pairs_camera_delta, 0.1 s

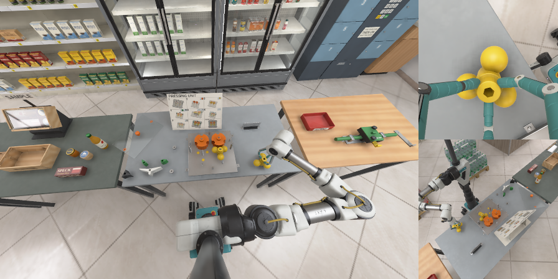R 388 138 982, 1 49 87, -87 43 -24, 30, tips 0 -20 199, 18 11 199, -19 12 199. Base. Camera 1012, -1 -49 -87

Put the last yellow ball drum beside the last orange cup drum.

position x=-29 y=-22 z=-32 rotation rx=+0.0 ry=+1.6 rz=+3.1 grip=-15 thumb thumb_x=+0 thumb_y=+12 thumb_z=-4 index index_x=-15 index_y=-10 index_z=-6 middle middle_x=+17 middle_y=-10 middle_z=-6
